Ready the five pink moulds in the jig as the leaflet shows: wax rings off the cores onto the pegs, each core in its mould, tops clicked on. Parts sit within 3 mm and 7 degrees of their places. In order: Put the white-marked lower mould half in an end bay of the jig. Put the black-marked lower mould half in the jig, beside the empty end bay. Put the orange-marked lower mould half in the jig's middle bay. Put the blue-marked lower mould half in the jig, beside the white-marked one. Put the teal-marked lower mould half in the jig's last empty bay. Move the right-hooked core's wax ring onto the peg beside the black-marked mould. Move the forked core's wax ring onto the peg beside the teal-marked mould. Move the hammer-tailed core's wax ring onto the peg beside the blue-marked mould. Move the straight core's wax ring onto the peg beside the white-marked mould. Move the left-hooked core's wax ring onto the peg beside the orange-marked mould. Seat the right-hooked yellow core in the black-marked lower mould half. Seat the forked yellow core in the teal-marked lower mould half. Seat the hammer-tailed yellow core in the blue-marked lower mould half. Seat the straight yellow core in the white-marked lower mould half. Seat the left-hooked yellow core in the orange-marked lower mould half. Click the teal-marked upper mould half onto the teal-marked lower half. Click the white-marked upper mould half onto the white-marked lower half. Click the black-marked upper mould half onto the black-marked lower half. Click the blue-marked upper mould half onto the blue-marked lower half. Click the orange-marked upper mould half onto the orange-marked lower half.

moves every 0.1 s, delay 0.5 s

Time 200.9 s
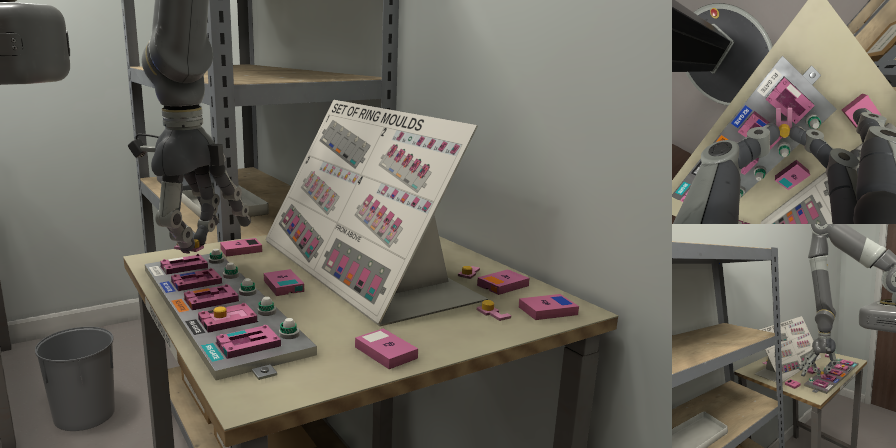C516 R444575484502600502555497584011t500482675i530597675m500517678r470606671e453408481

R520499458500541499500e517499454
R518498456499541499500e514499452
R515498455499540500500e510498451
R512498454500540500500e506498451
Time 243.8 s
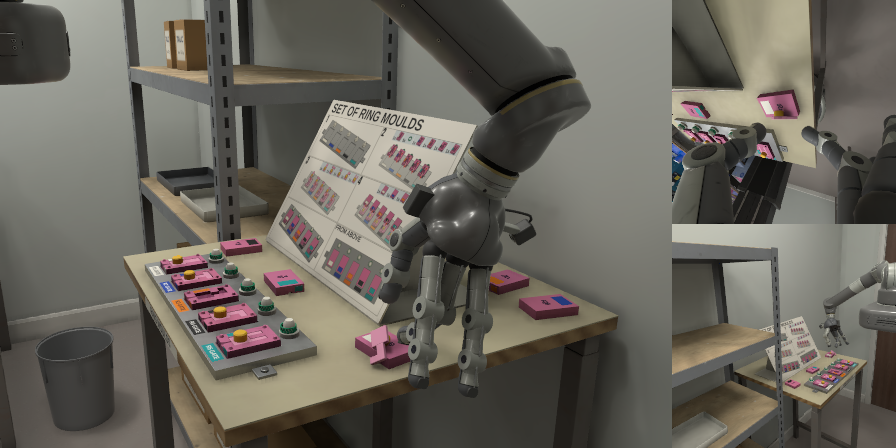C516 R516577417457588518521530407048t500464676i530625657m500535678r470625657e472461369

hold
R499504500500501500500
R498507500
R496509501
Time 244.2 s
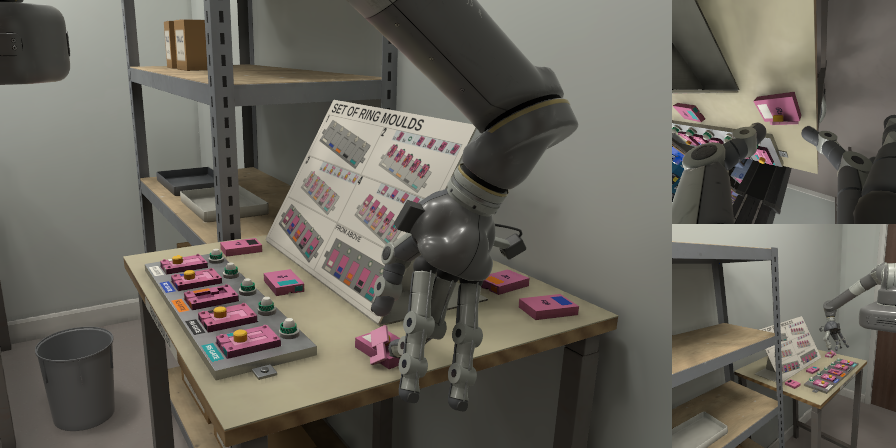C516 R515580417457589518521529407048t500464676i530625657m500535678r470625657e472463369

R495510502
R495509502
R497506501
R498503501
R499502501
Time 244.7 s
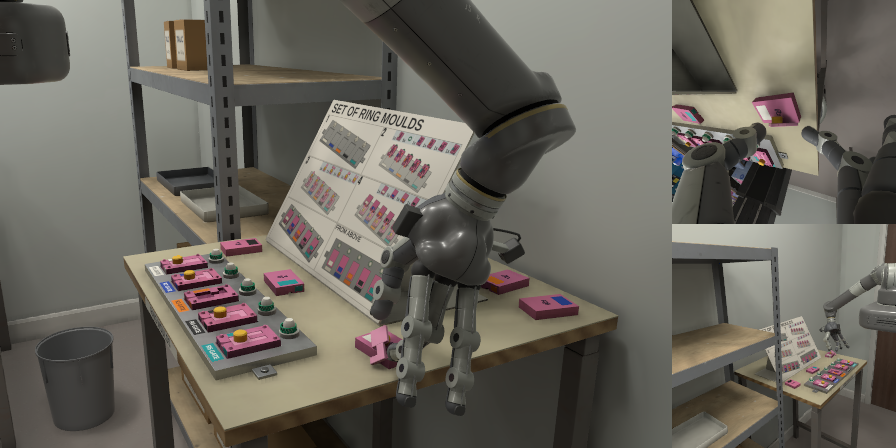C516 R515582417458589519520529407048t500464676i530625657m500535678r470625657e471464369

hold
hold
Rt500504500m500496500
R500501501t500505500m500495500
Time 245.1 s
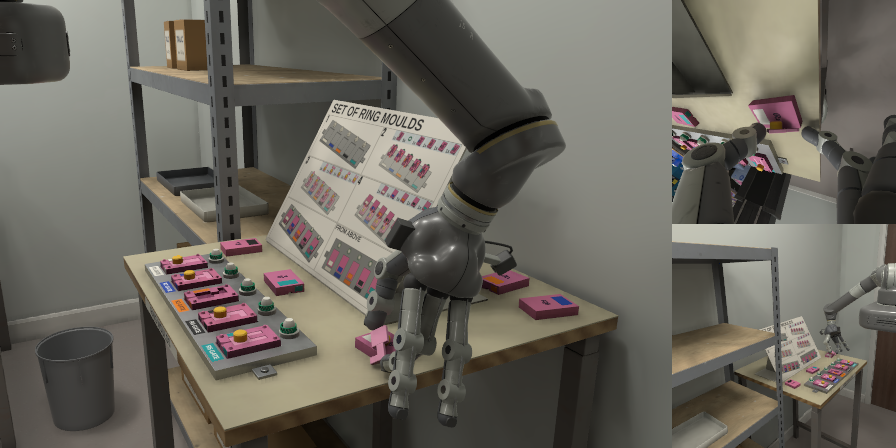C516 R513586418458589518520529407048t500464676i530625657m500535678r470625657e471466369

Rm500495500
Rt500501500m500498500
Rt500503499i500497503m500494498r500497502
Rt500505498i500493506m500491497r500493506
Ri500493506r500493506
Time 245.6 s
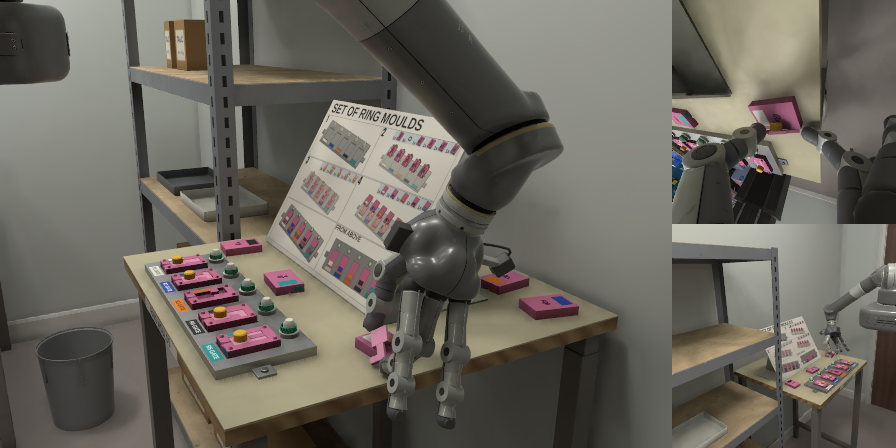C516 R513586418458589518520529407044t500465676i530625657m500533678r470625657e471466369

R500499500t500506499i500492506m500491498r500492506
R500497500i500492506r500492506
R499496500i500492506r500492506
R498495499500501499500i500492505r500492505
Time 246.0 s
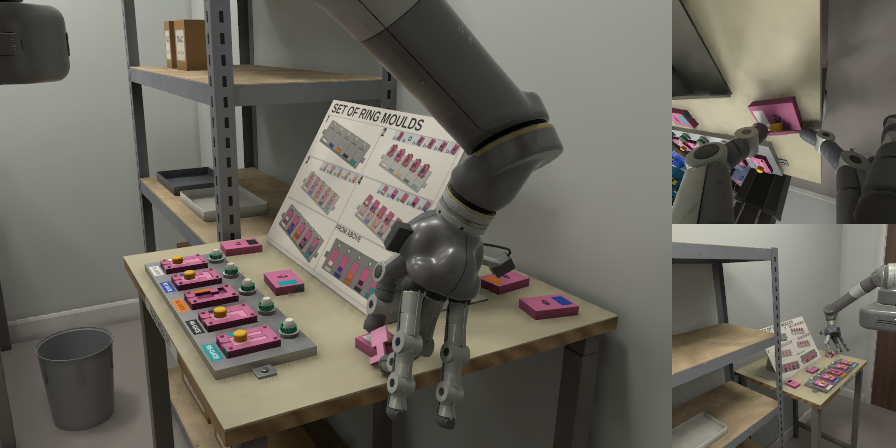C516 R513586418458589518520529407041t500466676i530622659m500531678r470622659e472466369

R495495498500501498500i500492505r500492505
R491495497500501495500i500492505r500492505
R488496497500501491500i500492505r500492505
R486497496500502488500i500492504
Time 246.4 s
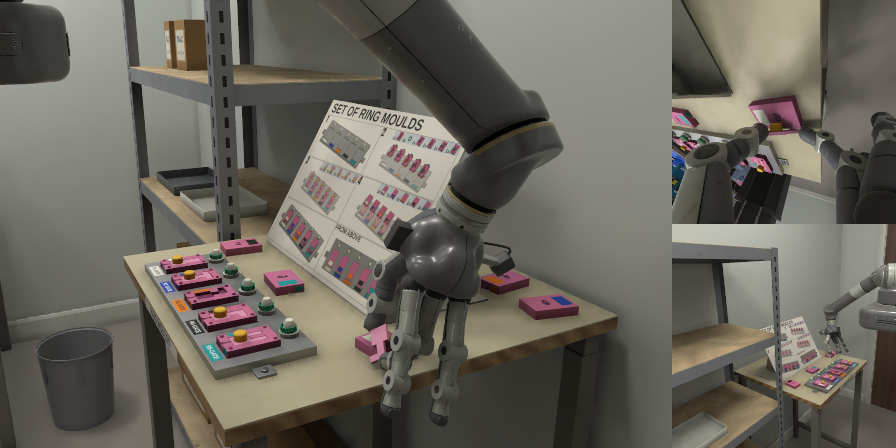C516 R512585418458589518520529407040t500467676i530613667m500531678r470612667e471465369

R486499496500502485500
R486500496500502483500e471485475
R486501497501503483500i500497501e471486477
R488501497501503483500e474484482
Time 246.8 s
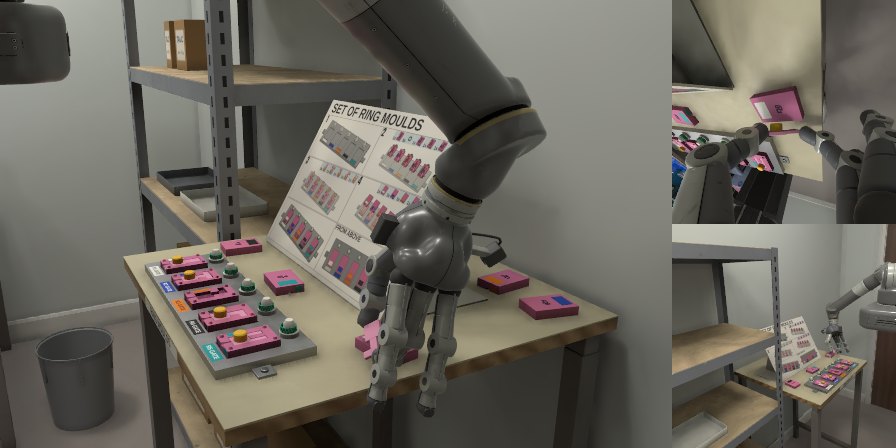C516 R509583417465592519521527406040t500467676i530603673m500531678r470603673e466460363

R491501497500503483500e481483489
R492502499500503485500e487484494
R494502499500502486500e491486497
R494502499500502487500e488496493
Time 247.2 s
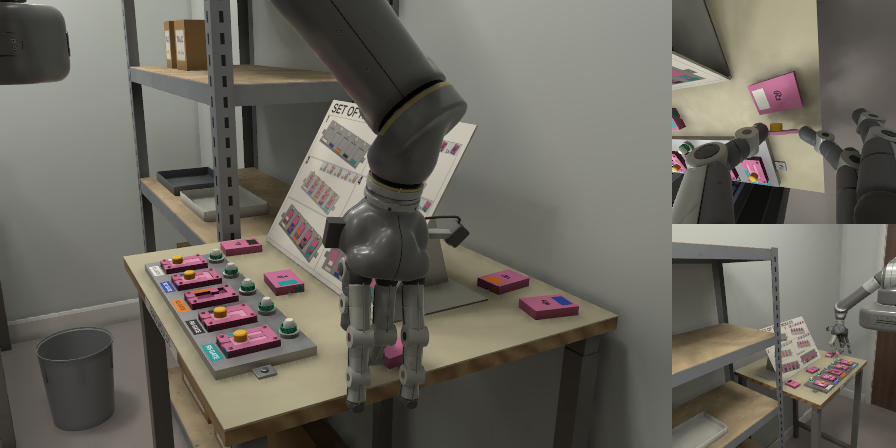C516 R503584416489597520524522405040t500467676i530597675m500531678r470599675e454452352

R494501499501502488500
R494502499500502486500
R495502499500502484500
R497501499500503482500
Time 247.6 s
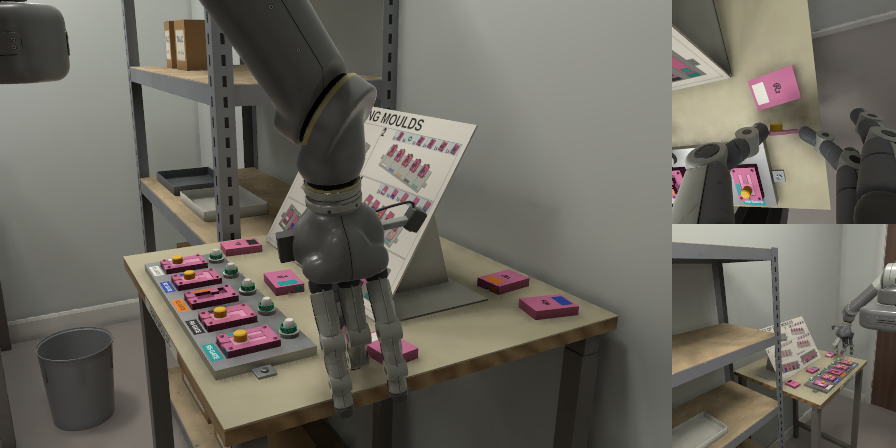C516 R501584415513597519525516404040t500467676i530595676m500531678r470599675e448445349

R497502499500503481500
R498503500500503481500e454545488
R498503499500503481500e465535496
R499504499499503482500e472530498
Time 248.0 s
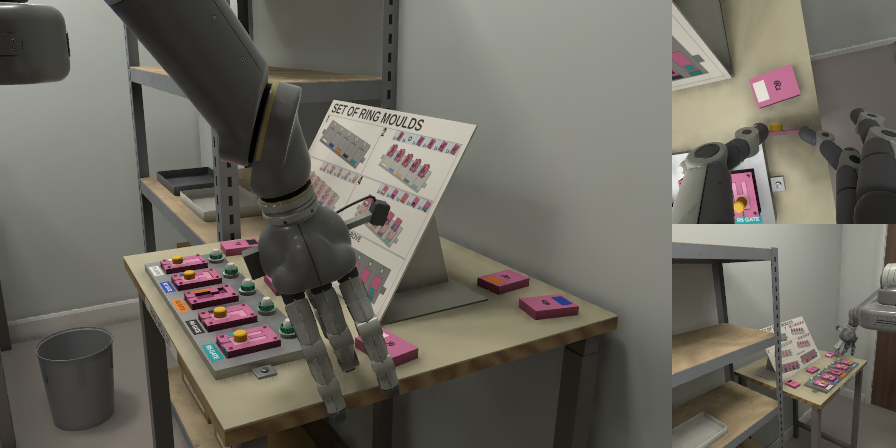C516 R498585415533592520525511404040t500467676i530595676m500531678r470599675e434456339

R498504499499503483500e483523500
R498504500500503484500e493518502
R499503501500502486500e495516502
R499502500500501490500e495514503
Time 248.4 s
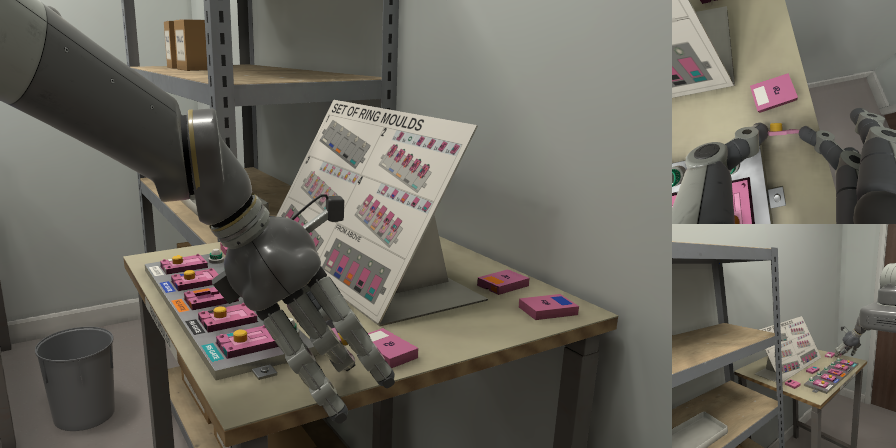C516 R498585415558579518523505403040t500467676i530595676m500531678r470599675e413476333

R499502500500501495500
hold
hold
hold
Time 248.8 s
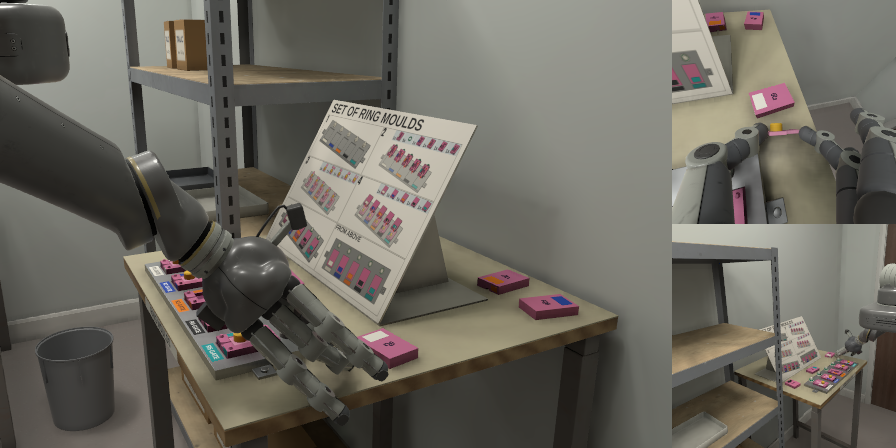C516 R498586415576564515520499402040t500467676i530595676m500531678r470599675e409484334

R501502500500500499500e505499500
R503504500501500498500e508500501
R502504500501500498500e506501501
R499503500500500498500e505501501
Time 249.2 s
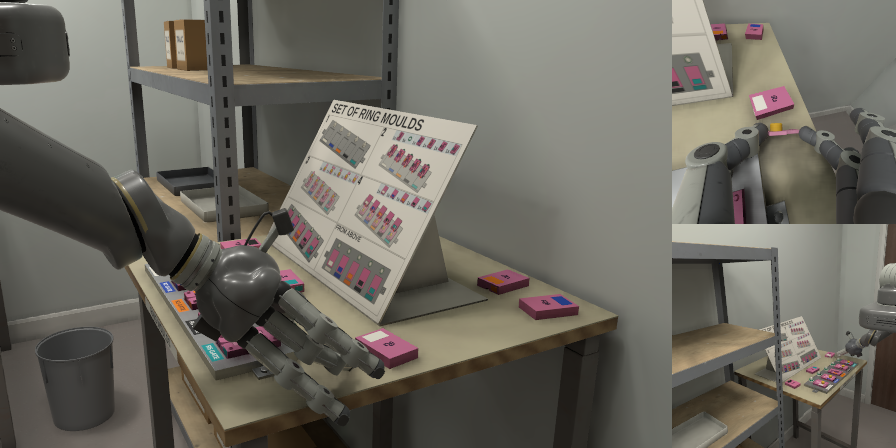C516 R497587415578560514519498402040t500467676i530595676m500531678r470599675e408486334

R498502499e505498500
R498502499e507497501
Re504498500
hold
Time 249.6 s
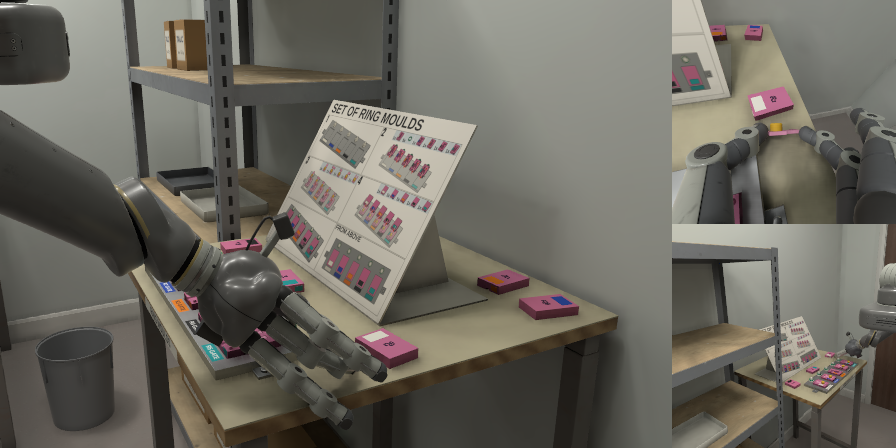C516 R498588415580558515519499402040t500467676i530595676m500531678r470599675e410486334

hold
hold
Rt500505499m500494499
Rt500502500m500498500
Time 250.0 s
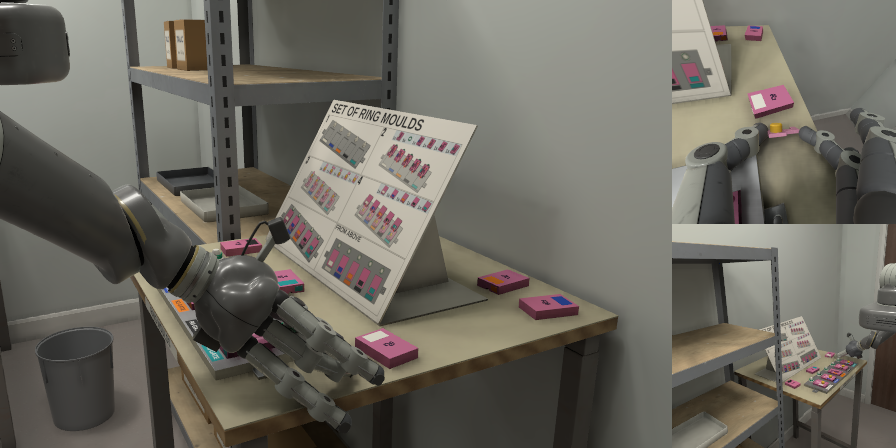C516 R497589415580558515519498402040t500467676i530595676m500531678r470599675e412486335

Rt500499500m500501500
Rt500498500m500502500
Rt500496500m500503500
Rt500496500m500504500
Rt500496500
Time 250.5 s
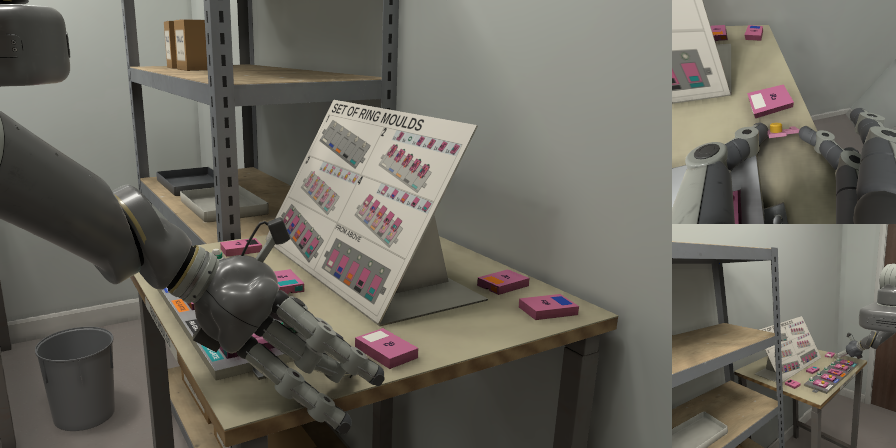C516 R497589415580558515519498402041t500466676i530595676m500531678r470599675e412486335

Rt500497500
Rt500497500
hold
hold
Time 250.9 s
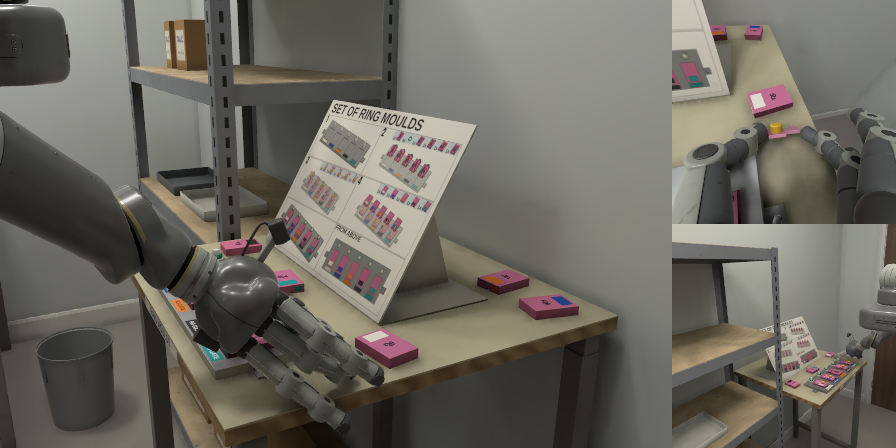C516 R497589414580558515519498402047t500463676i530595676m500534678r470599675e412485335

hold
R499491500t500508500i500530481m500492500r500526482e509488500
R499482500500499500500t500512500m500488500e520471499
R500480500499493503500t500512500m500489500e532453503
R502481500498487506500t500503499i500506495m500496499r500506495
R502484500497482508500t500503500i500502498m500497500r500502498e537431513
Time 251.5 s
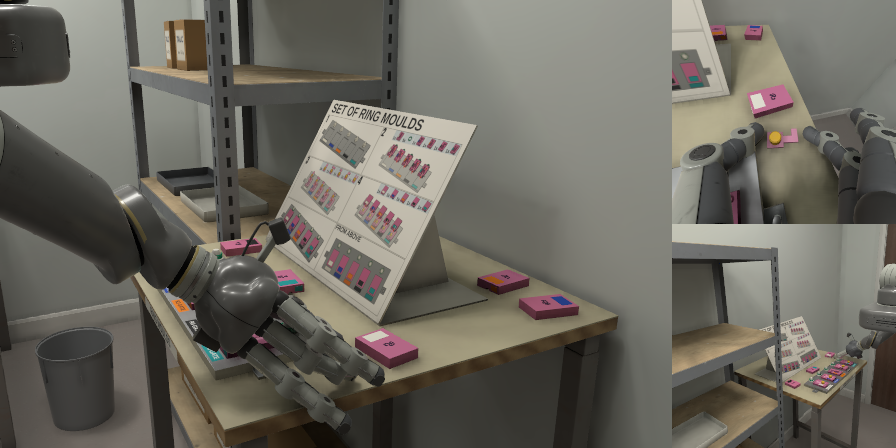C516 R497589414580558515519498402052t500461676i530595676m500536678r470599675e412485335

R501488500495479510500t500502499i500501499m500497499e537431520
R502491501493476512500t500506499i500498501m500493498r500497502
R503493501491472514500t500501500i500502498m500499500r500502498
R503493500488470514500t500503500i500501499m500497500r500502498
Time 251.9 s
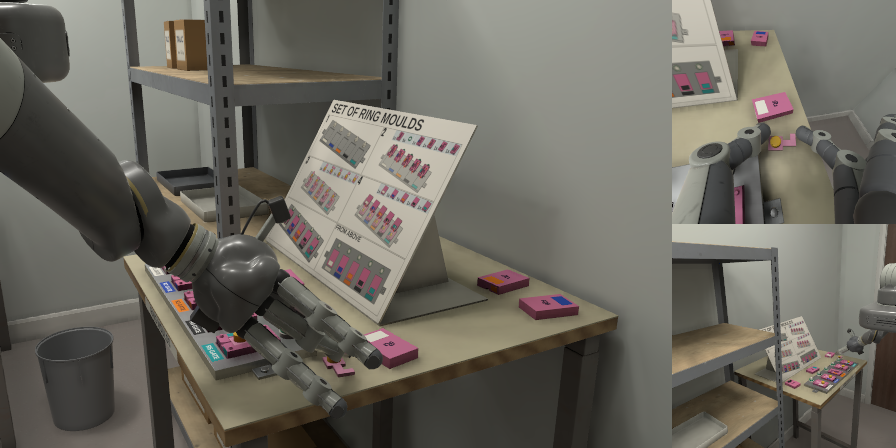C516 R497581415576561522529498404031t500471676i530623658m500525678r470624658e423466335

R503494500486470514500t500499501i500505495m500503502r500506495
R503495502485471512500t500500501
R502496503483471510500
R502496503482470508500i500503497
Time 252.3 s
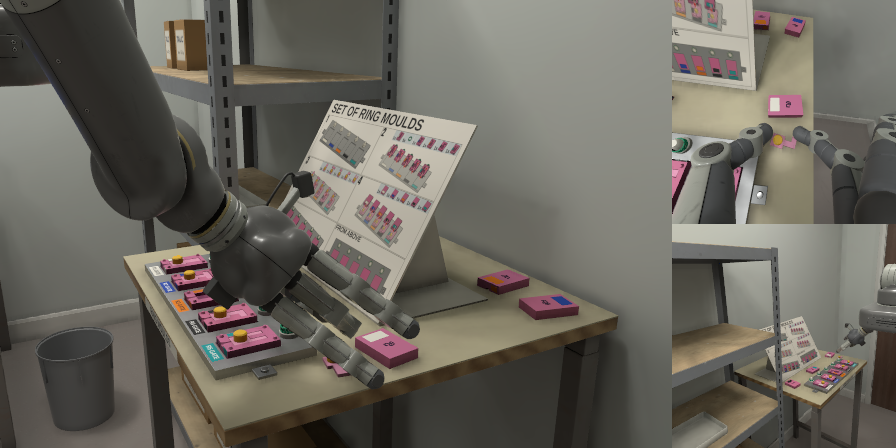C516 R497577415553576538561497421023t500474675i530620661m500521677r470619662e438439345

R502497504482470507500i500503497m500501500
R501498504481470504500i500503497
R500500504481470502500i500506494e530483560
R501503504484473500500i500507494e524490553
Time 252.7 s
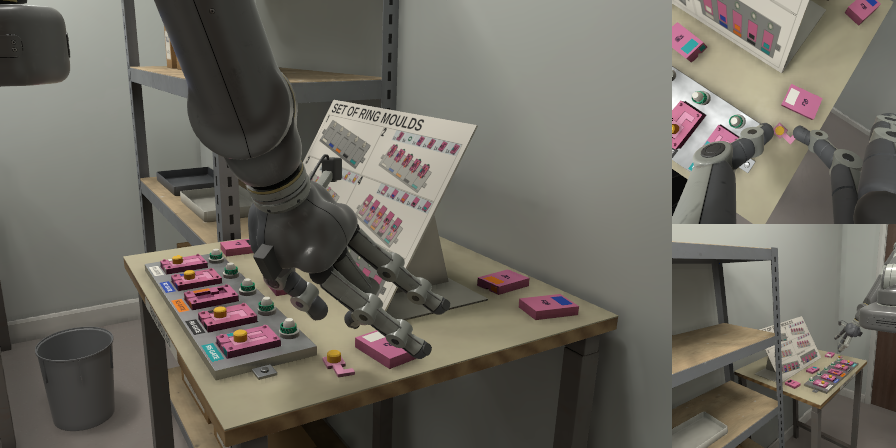C516 R497575416521591536590496456026t500474676i530620661m500523678r470624658e452423362

R500508502487477499500e523495554
R500512501490483499500i500503497e521501549
R500516501494491499500i500503497e518507538
R500515501498496500500e514509526
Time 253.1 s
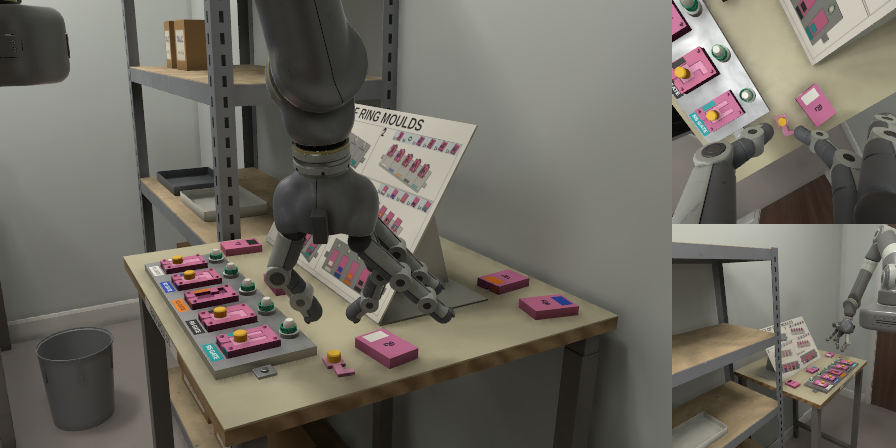C516 R497574417504599515600496502027t500474676i530618663m500524678r470624658e465414385

R499510500i500503497e508507516
R500505499i500505496e504503508
Re502501504
Re501500502
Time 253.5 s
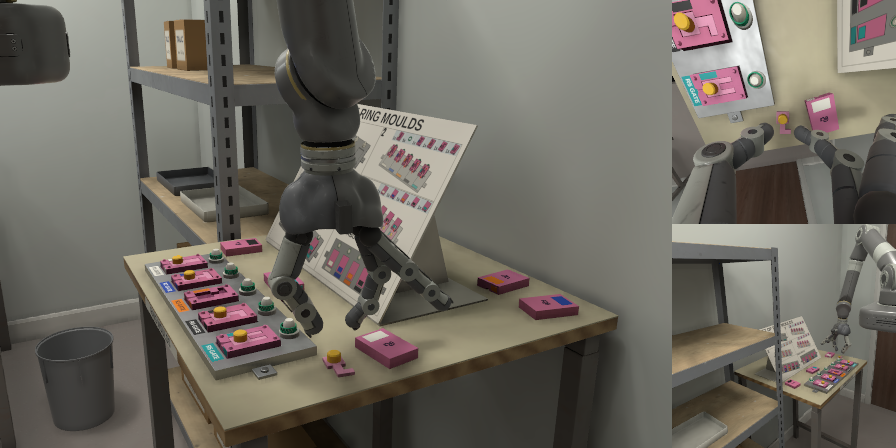C516 R498580417503600502596496528027t500474676i530621661m500524678r470624658e474415404

Re500500501
Re500500501
Re500500500
Re500500500
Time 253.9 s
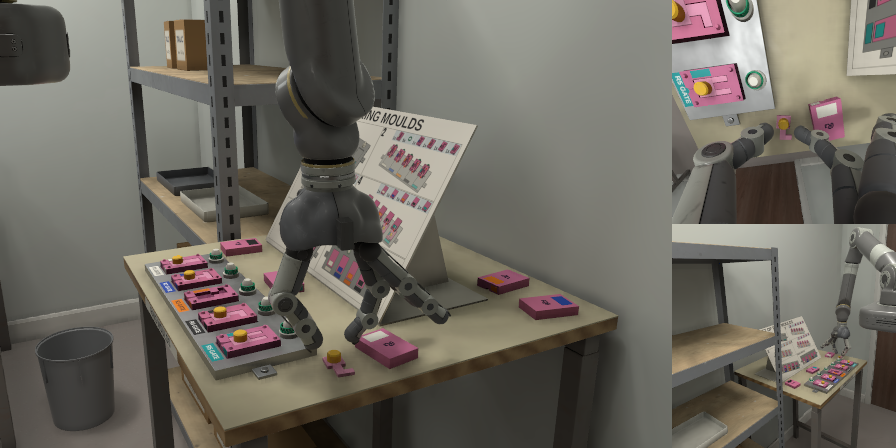C516 R497582417503600501596497529027t500474676i530622659m500524678r470624658e476417408

Re500500500
R500502500
R500506500500501500500
R500510501500502500500
R500511501
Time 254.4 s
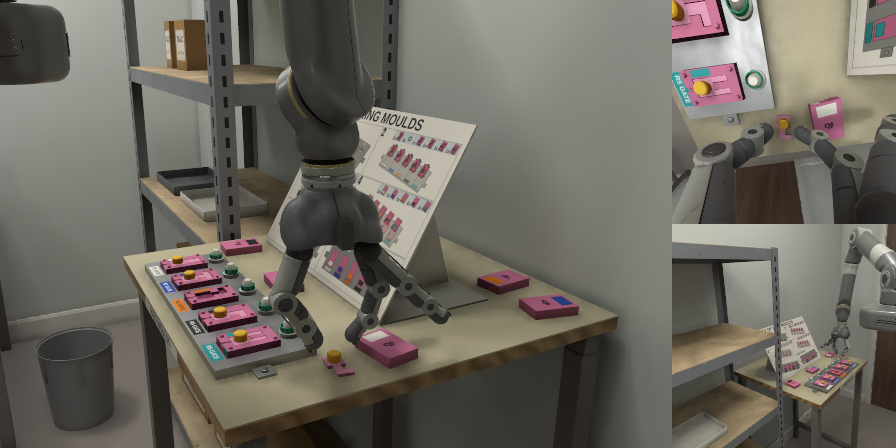C516 R497582417503600501596497529027t500474676i530624658m500524678r470624658e476417408

R500509500
R499506500
hold
hold
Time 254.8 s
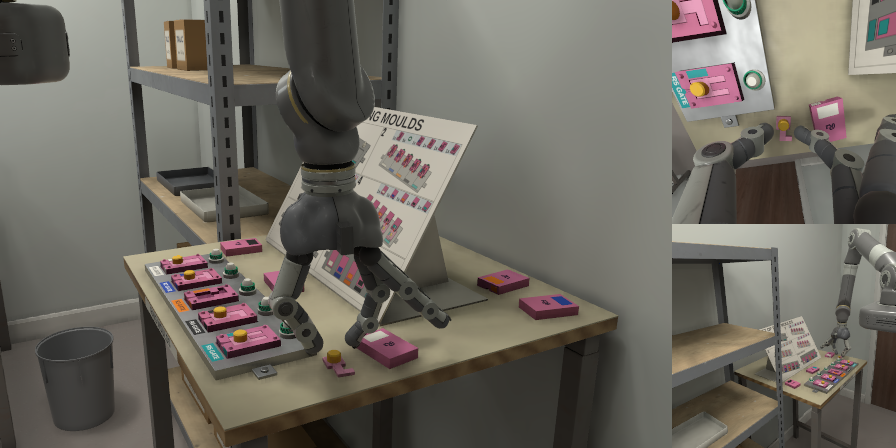C516 R497585417503600501596497528027t500474676i530624658m500524678r470624658e478419410

R501500500
hold
R500500500
Rt500506500i500501499m500494500
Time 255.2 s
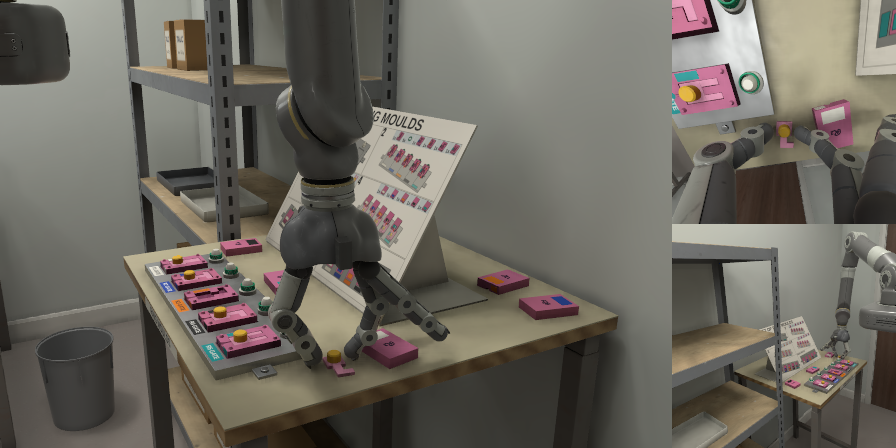C516 R497588417503600501596497527027t500474676i530624658m500524678r470624658e480421413

hold
Rt500506500m500494500
Rt500506500m500494500
Rt500504499i500501499m500495498r500499500
Rt500506497i500498501m500491496r500497503
Rt500508497i500494505m500488495r500493506
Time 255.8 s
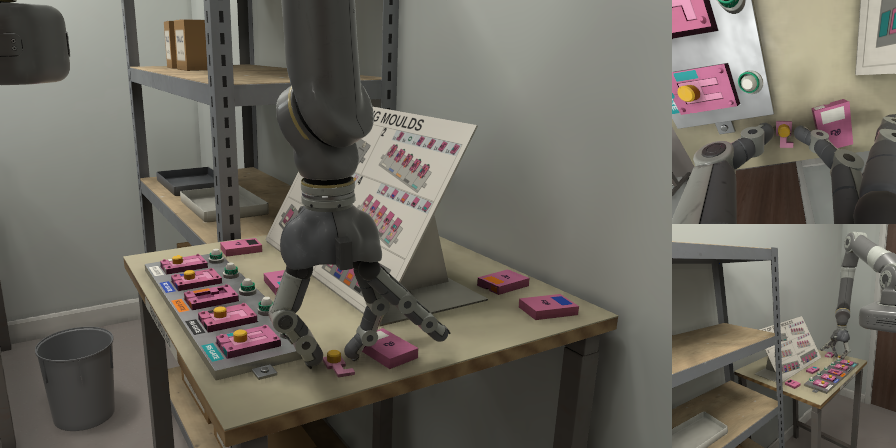C516 R497588417503600501596497527022t500476676i530623658m500522678r470624658e480421413

Ri500492506r500492506
R499495500i500493505r500491507
R498486500500499499500i500495503r500492506
R492478503500494499500t500507497i500499501r500492505
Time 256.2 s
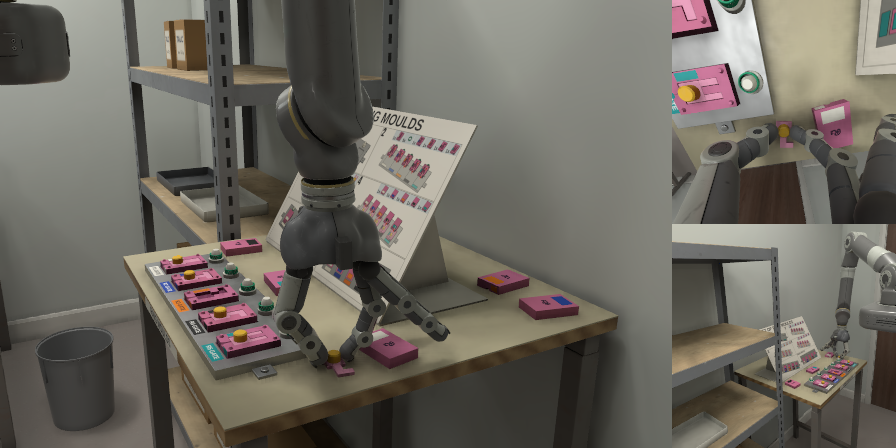C516 R497588417503600501596497527013t500481676i530622659m500517678r470622659e480421413

R481475509500488500500r500496503
R475479515500486500500
R473487521500488500500i500502499m500488496r500497502
R474492524500490501500r500499500e495490547
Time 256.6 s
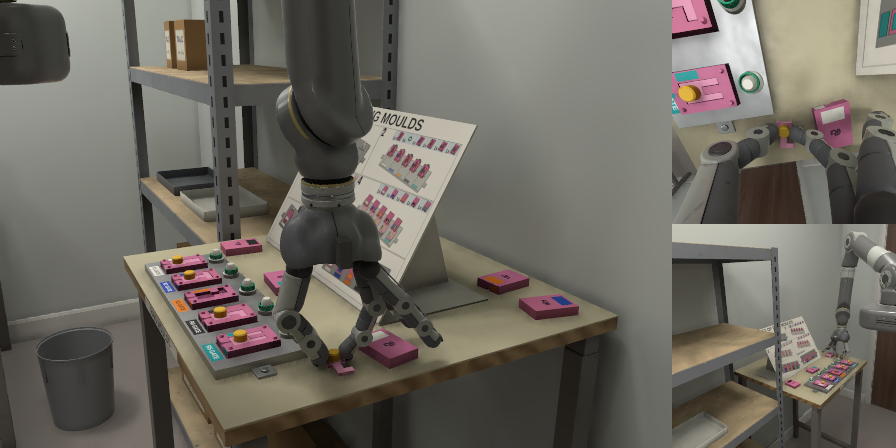C516 R497586417503600501596497528012t500481676i530608670m500516678r470613667e478418413

R472494526499488501500e493493542
R468495530499480501500e491496547
R466497534500471501500e489499552
R471499533500463500500e488502550
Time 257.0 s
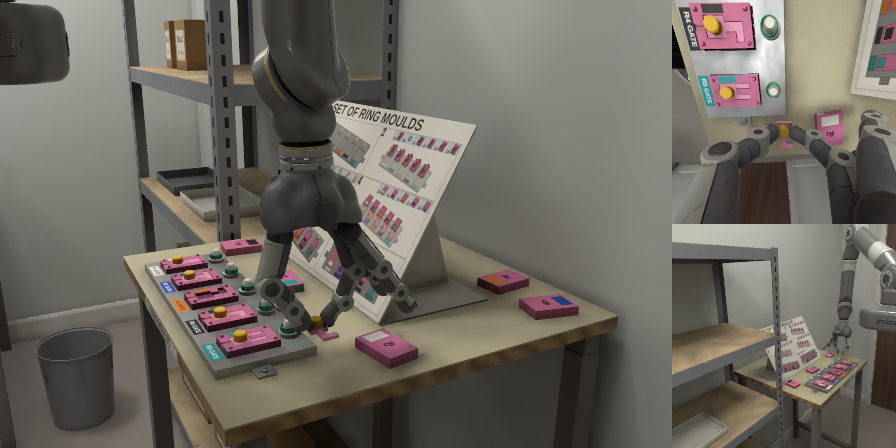C516 R489576422504600502590495544012t500481676i530608671m500517678r470609670e474409426

R476501528500458501500e486504546
R479501523500457502500e485504541
R479501522500458502500e484505539
R478501522500458501500e480506543
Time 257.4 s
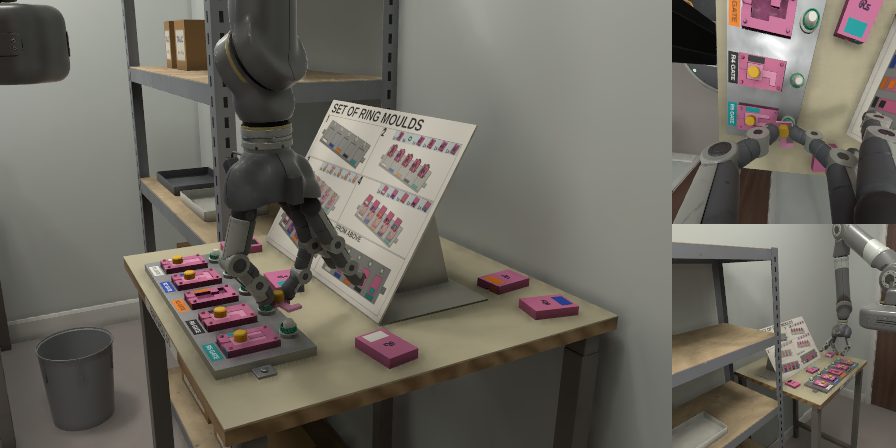C516 R476574435503600503575496566011t500481676i530608670m500516678r470602674e470407448

R476502521500460500500
R474503518500467499500
R475505513500475498500
R483510507500485498500
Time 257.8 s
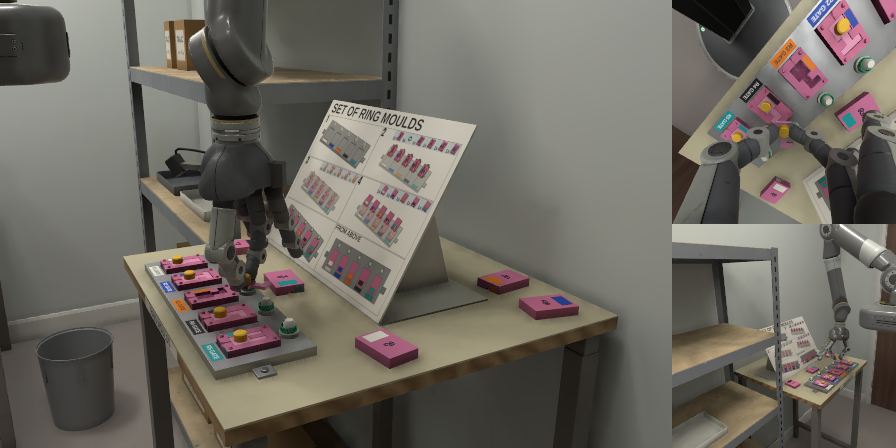C516 R465574447499600504520497598011t500481676i530608670m500516678r470602674e463408467

R492513503501494499500
R498510501501498500500
R500506500
R499503500
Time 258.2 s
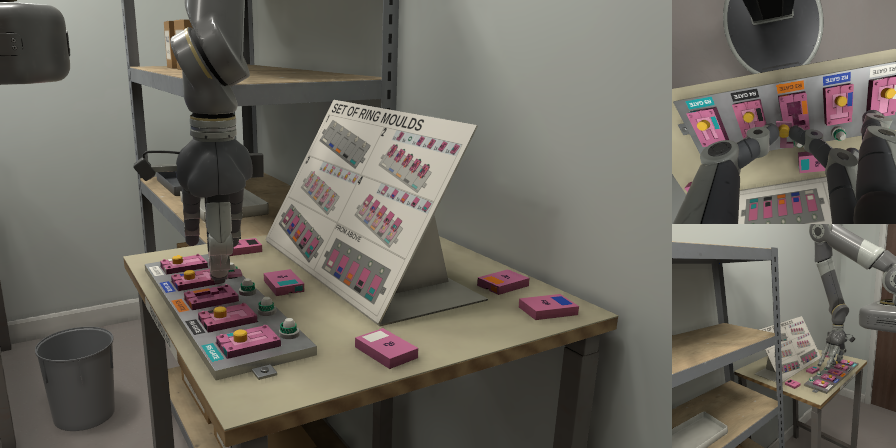C516 R454575456498600503465497594011t500481676i530608670m500516678r470602674e451413488

hold
hold
R500503500500501500500
R499507500500502500500
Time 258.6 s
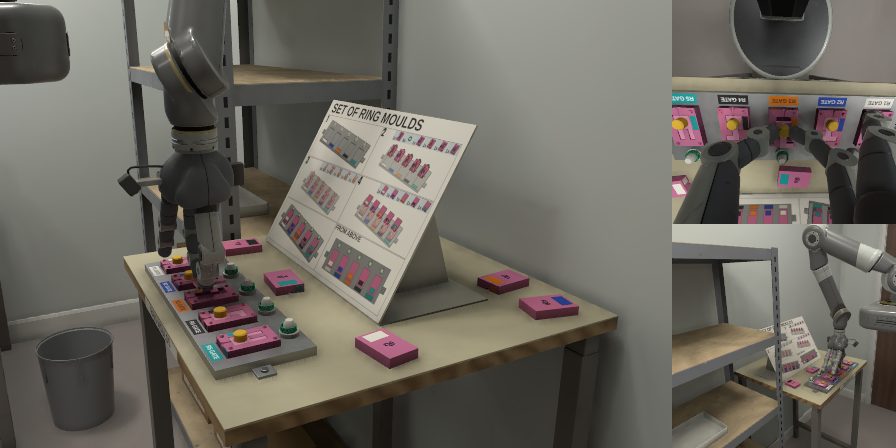C516 R451580457498600503455496589011t500481676i530608670m500516678r470602674e450420494

R499506500
R500503499500501500500
R502501499
hold
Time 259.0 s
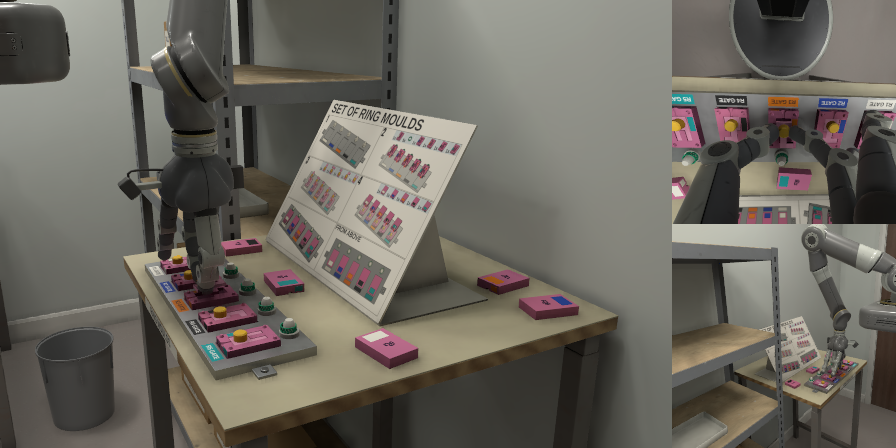C516 R450580457499600503456496590011t500481676i530608670m500516678r470602674e450421495

R500500499
R498500499
R498500500
R499500501
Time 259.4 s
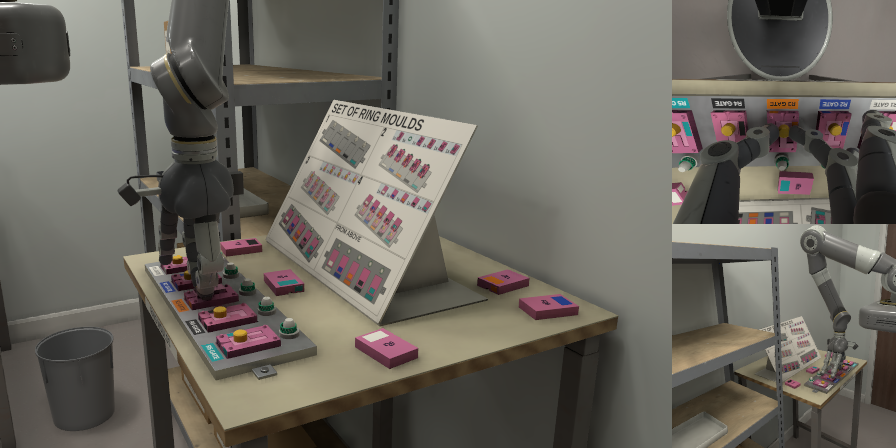C516 R450582457498600503457496590011t500481676i530608670m500516678r470602674e451423495

R500500502
R502500502
R501500500
hold
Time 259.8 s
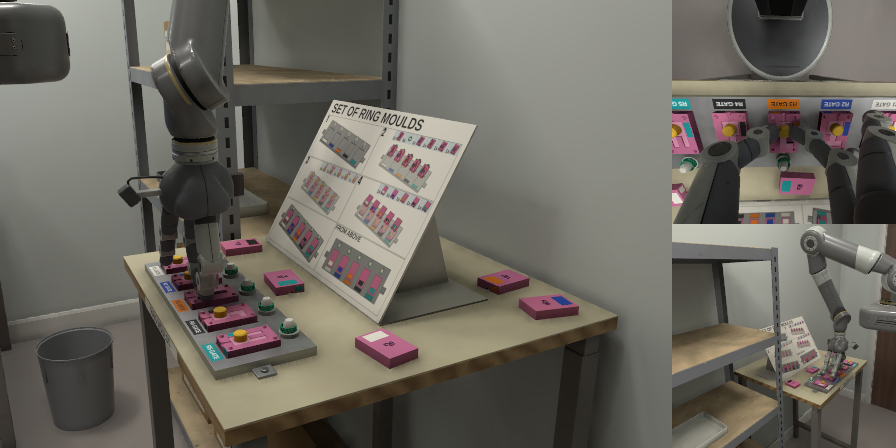C516 R450583457499600503457496590011t500481676i530608670m500516678r470602674e451423495

R500501499
hold
hold
Rt500505498m500491497r500505497
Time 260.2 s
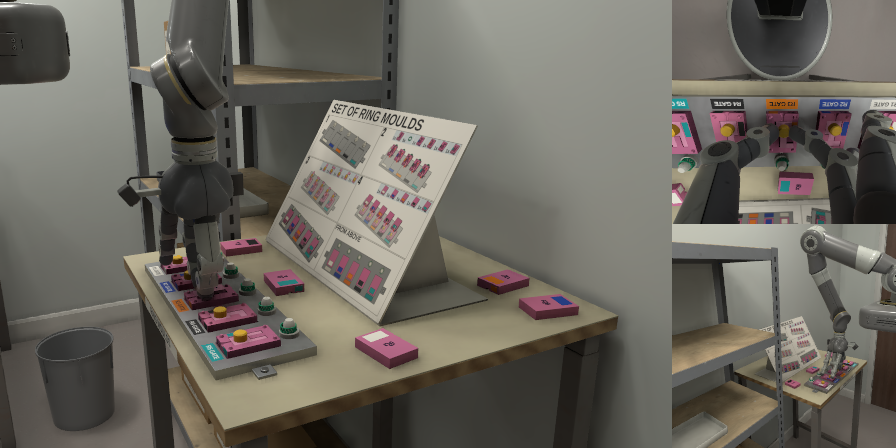C516 R450583458499600503457497590011t500481676i530608670m500516678r470602674e451423495

Rt500502499m500497499r500502499
Rt500499500m500501500r500501500
Rt500498500m500502500r500499500
Rt500496500m500503500
